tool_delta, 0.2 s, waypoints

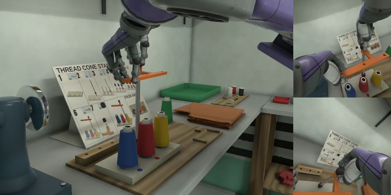R -25 59 791, 0 100 1, -58 -1 81, 27, tips 15 26 124, 24 67 125, 6 67 126, -10 41 57. L -44 93 656, 17 95 26, 83 0 -56, 16, tips 15 -30 124, 24 -61 125, 7 -61 125, -10 -43 56. Base. Camera 360, 0 21 98, 100 -1 0

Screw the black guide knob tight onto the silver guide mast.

R499500500501500408504t500497500i500502500m500502500r500499504 L500501500500500499486t501488497i499505498m500506498r500500500 B500500500
